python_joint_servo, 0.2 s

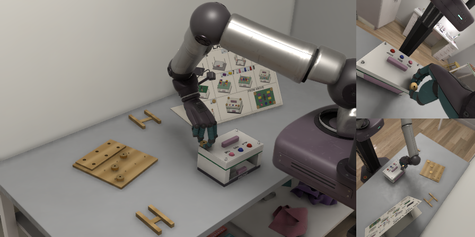R joints -28 75 -42 78 44 85 163, 475 26 109, 0 0 -100, -99 13 0, 18, tips 16 30 124, 24 62 125, 7 64 125, -10 43 56, -22 42 51. Torso joints 814. Base. Camera -356 961 891, 62 -61 -49, -69 -73 3
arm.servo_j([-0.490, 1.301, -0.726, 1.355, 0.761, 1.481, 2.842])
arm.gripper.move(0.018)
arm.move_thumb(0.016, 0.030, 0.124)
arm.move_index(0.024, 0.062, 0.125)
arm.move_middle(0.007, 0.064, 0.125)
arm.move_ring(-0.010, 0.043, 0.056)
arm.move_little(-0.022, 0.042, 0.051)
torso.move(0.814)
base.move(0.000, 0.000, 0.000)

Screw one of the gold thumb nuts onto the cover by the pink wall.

arm.servo_j([-0.490, 1.300, -0.727, 1.354, 0.761, 1.481, 2.844])
arm.gripper.move(0.002)
arm.move_thumb(0.018, 0.038, 0.122)
arm.move_index(0.023, 0.057, 0.124)
arm.move_middle(0.006, 0.059, 0.123)
arm.move_little(-0.021, 0.042, 0.051)
